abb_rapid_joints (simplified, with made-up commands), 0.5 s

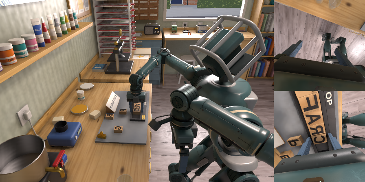R joints 112 55 -116 114 -82 78 -29, 416 -240 42, 0 0 -100, -100 9 0, 58. L joints 4 114 30 125 -50 101 -135, 276 312 242, 0 0 -100, 0 -100 0, 110. Torso joints 331. Base. Camera 398 768 721, 1 -88 -48, -100 0 -2
T_ROB_R: MoveAbsJ [111.8,54.7,-115.9,113.9,-81.5,77.9,-29.3], v10, fine, tool0;
T_ROB_R: g_MoveTo 57.8;
T_ROB_L: MoveAbsJ [4.0,114.0,30.0,125.3,-50.1,100.7,-135.0], v10, fine, tool0;
T_ROB_L: g_MoveTo 110.0;
Set_torso [330.6];
Set_base [0.0,0.0,0.0];

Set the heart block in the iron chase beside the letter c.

T_ROB_R: MoveAbsJ [116.8,60.4,-115.9,114.1,-78.9,82.6,-32.8], v100, fine, tool0;
T_ROB_L: MoveAbsJ [3.9,114.2,30.1,125.3,-50.0,100.7,-135.0], v10, fine, tool0;
Set_base [-0.1,-0.2,0.0];
